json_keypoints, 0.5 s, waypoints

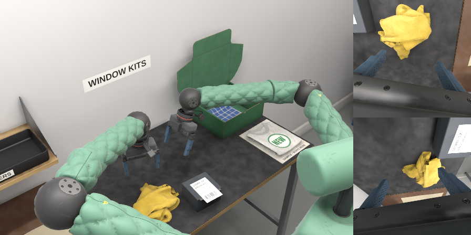R 758 -14 185, -3 37 -93, -99 -10 0, 104. L 720 180 206, -1 0 -100, 33 94 -1, 105. Base. Camera -199 735 1223, 63 -50 -59, -63 -78 -2
{"right": {"points": [761.8, -58.4, 295.9, 819.5, -7.3, 184.9, 695.8, -19.8, 184.5]}, "left": {"points": [721.1, 180.9, 326.2, 741.2, 239.3, 205.8, 699.4, 121.5, 206.5]}, "base": [0.0, 0.0, 0.000]}

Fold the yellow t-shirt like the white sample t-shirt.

{"right": {"points": [764.5, -74.1, 296.8, 819.0, -19.8, 188.4, 704.9, -26.4, 188.0]}, "left": {"points": [715.3, 172.3, 315.9, 743.4, 214.2, 195.5, 684.8, 129.6, 196.3]}, "base": [0.0, -0.2, 0.000]}
